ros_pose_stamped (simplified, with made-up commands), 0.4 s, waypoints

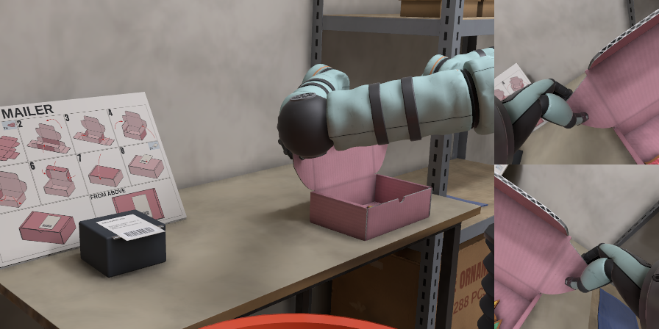R 597 -160 158, 12 26 -96, 99 -2 11, 8, tips 13 28 104, 18 49 106, 3 49 106. L 595 131 158, 11 -26 -96, -99 -4 -11, 7, tips 13 -28 104, 18 -48 105, 4 -49 105. Base. Camera -323 1104 471, 72 -65 -25, -67 -74 1
right_pose: {position: {x: 0.5972, y: -0.1599, z: 0.1575}, orientation: {x: -0.702, y: -0.697, z: -0.134, w: 0.052}}
right_gripper: {position: 0.0076}
right_thumb: {thumb_x: 0.0129, thumb_y: 0.0284, thumb_z: 0.1044}
right_index: {index_x: 0.0176, index_y: 0.0488, index_z: 0.1055}
right_middle: {middle_x: 0.0035, middle_y: 0.0486, middle_z: 0.1055}
left_pose: {position: {x: 0.5948, y: 0.1310, z: 0.1581}, orientation: {x: 0.708, y: -0.691, z: 0.133, w: 0.054}}
left_gripper: {position: 0.0073}
left_thumb: {thumb_x: 0.0133, thumb_y: -0.0285, thumb_z: 0.1042}
left_index: {index_x: 0.0179, index_y: -0.0482, index_z: 0.1052}
left_middle: {middle_x: 0.0037, middle_y: -0.0485, middle_z: 0.1054}
base: {forward: 0.0000, left: 0.0000, turn_left: 0.000}

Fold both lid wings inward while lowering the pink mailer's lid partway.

right_pose: {position: {x: 0.5972, y: -0.1600, z: 0.1576}, orientation: {x: -0.702, y: -0.697, z: -0.134, w: 0.052}}
right_gripper: {position: 0.0000}
right_thumb: {thumb_x: 0.0129, thumb_y: 0.0355, thumb_z: 0.1045}
right_index: {index_x: 0.0176, index_y: 0.0428, index_z: 0.1055}
right_middle: {middle_x: 0.0035, middle_y: 0.0426, middle_z: 0.1055}
left_pose: {position: {x: 0.5946, y: 0.1309, z: 0.1575}, orientation: {x: 0.708, y: -0.691, z: 0.133, w: 0.054}}
left_gripper: {position: 0.0000}
left_thumb: {thumb_x: 0.0126, thumb_y: -0.0343, thumb_z: 0.1043}
left_index: {index_x: 0.0179, index_y: -0.0419, index_z: 0.1053}
left_middle: {middle_x: 0.0037, middle_y: -0.0421, middle_z: 0.1054}
base: {forward: 0.0000, left: 0.0002, turn_left: 0.000}
